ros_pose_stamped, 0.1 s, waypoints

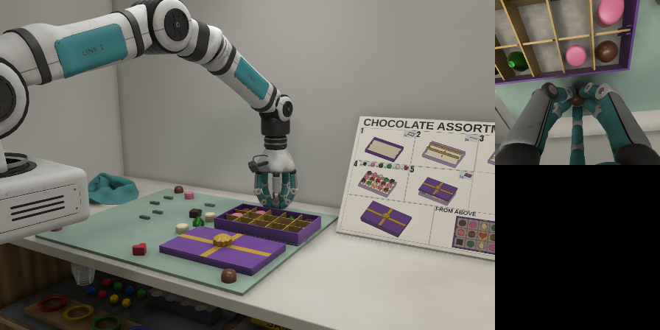R 764 5 37, 0 0 -100, 77 63 0, 21, tips 0 -18 147, 18 -6 147, 11 15 147, -11 15 147, -18 -6 146. Base. Camera -185 -714 401, 74 64 -21, 65 -76 -1
pose: {position: {x: 0.7641, y: 0.0050, z: 0.0366}, orientation: {x: -0.428, y: -0.904, z: -0.001, w: 0.000}}
gripper: {position: 0.0213}
thumb: {thumb_x: 0.0000, thumb_y: -0.0183, thumb_z: 0.1467}
index: {index_x: 0.0176, index_y: -0.0057, index_z: 0.1467}
middle: {middle_x: 0.0109, middle_y: 0.0152, middle_z: 0.1469}
ring: {ring_x: -0.0112, ring_y: 0.0152, ring_z: 0.1468}
little: {little_x: -0.0179, little_y: -0.0057, little_z: 0.1460}
base: {forward: 0.0000, left: 0.0000, turn_left: 0.000}

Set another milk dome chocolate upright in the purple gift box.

pose: {position: {x: 0.7320, y: 0.0009, z: 0.0731}, orientation: {x: -0.428, y: -0.904, z: -0.001, w: 0.001}}
gripper: {position: 0.0069}
thumb: {thumb_x: 0.0000, thumb_y: -0.0099, thumb_z: 0.1427}
index: {index_x: 0.0062, index_y: -0.0022, index_z: 0.1403}
middle: {middle_x: 0.0042, middle_y: 0.0056, middle_z: 0.1403}
ring: {ring_x: -0.0039, ring_y: 0.0055, ring_z: 0.1410}
little: {little_x: -0.0083, little_y: -0.0028, little_z: 0.1411}
base: {forward: 0.0003, left: 0.0008, turn_left: 0.000}
